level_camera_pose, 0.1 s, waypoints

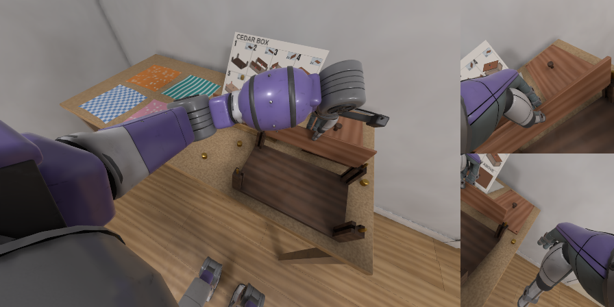R 442 272 45, 0 100 0, 48 0 88, 96, tips 15 -12 123, 21 106 124, 4 106 125, -13 107 122. L 264 348 322, 1 100 -2, -55 -1 -84, 2, tips 15 -36 125, 21 -54 125, 5 -54 125, -13 -52 121. Base. Head 29 54. Camera 518, 0 81 58, 100 0 0
R611568261500600500548500588096t500500500i500500500m500500500r500500500 L566587331501600498445499416002t500500500i500500500m500500500r500500500 B500500500 E500500

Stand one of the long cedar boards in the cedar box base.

R610568261500600500548500588096 L566587331502600498445500416000t501471487i499520490m500505498r501504498 E503499
